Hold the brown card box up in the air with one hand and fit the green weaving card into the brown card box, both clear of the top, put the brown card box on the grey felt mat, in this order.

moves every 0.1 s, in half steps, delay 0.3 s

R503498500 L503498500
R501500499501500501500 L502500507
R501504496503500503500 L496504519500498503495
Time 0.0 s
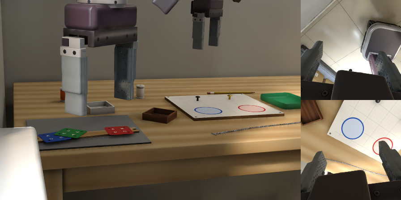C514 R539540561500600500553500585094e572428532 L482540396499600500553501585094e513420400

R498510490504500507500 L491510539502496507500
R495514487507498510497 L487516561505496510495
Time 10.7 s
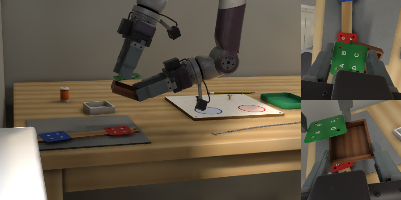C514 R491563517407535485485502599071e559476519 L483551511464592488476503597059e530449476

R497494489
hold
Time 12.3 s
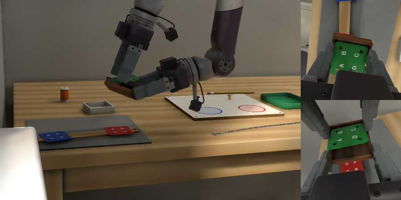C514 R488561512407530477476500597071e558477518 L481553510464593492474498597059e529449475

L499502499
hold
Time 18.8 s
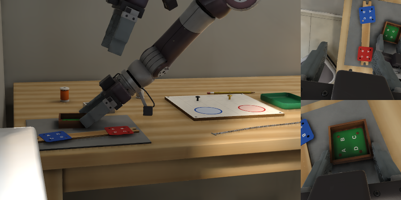C514 R458583522423563487484501599072e552501512 L478533486464593492476499597079e527424460

hold
R507492498
R511484500
R518472501
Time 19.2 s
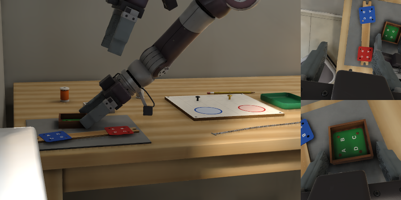C514 R458583522423563487484501599086e552500513 L478533486464593492476499597079e527424460

R524462501
R528452502
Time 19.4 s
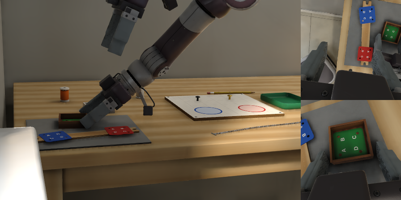C514 R459583522423563487484501599086e552500513 L478533486464593492476499597079e527424460

R531442502
R534432502
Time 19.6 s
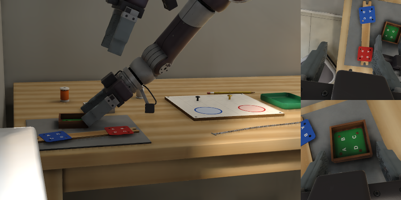C514 R460580522423563487484501599086e551494513 L478533486464593492476499597079e527424460

R535424503
R533424503
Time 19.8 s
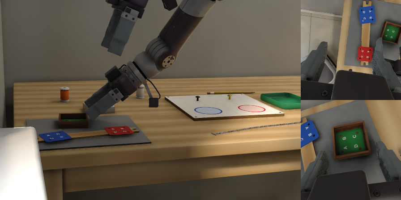C514 R462576523423563487484501599086e550487515 L478533486464593492476499597079e527424460

R527430503
R521450501
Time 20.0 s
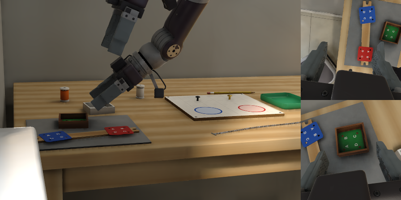C514 R466569523423563488485500599086e549477516 L478533486464593492476499597079e527424460

R514468500
R507484498
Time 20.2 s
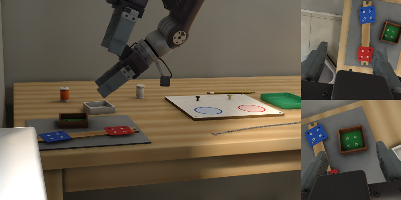C514 R469562524423563488485500599086e550468517 L478533486464593492476499597079e527424460

hold
hold
